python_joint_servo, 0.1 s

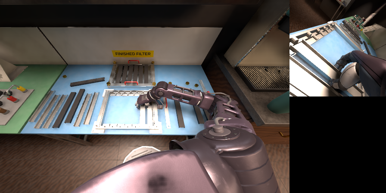R joints 31 54 -53 117 68 -55 -21, 393 -112 22, 1 1 -100, 36 93 1, 27, tips 13 19 104, 20 59 105, 6 59 105, -9 35 48, -18 34 43. Torso joints 666. Base. Head -20 56. Camera 118 -27 575, 53 -19 -83, -34 -94 0
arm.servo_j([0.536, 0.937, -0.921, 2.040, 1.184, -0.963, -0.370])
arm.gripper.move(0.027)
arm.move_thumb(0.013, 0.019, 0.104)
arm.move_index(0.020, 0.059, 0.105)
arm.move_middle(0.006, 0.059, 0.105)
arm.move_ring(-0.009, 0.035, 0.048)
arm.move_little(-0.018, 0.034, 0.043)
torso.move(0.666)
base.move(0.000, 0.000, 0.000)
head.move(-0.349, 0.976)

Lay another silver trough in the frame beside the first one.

arm.servo_j([0.534, 0.938, -0.922, 2.039, 1.183, -0.960, -0.373])
arm.gripper.move(0.012)
arm.move_thumb(0.013, 0.024, 0.104)
arm.move_index(0.020, 0.058, 0.105)
arm.move_middle(0.006, 0.057, 0.105)
arm.move_ring(-0.009, 0.035, 0.047)
arm.move_little(-0.018, 0.035, 0.043)
head.move(-0.347, 0.975)
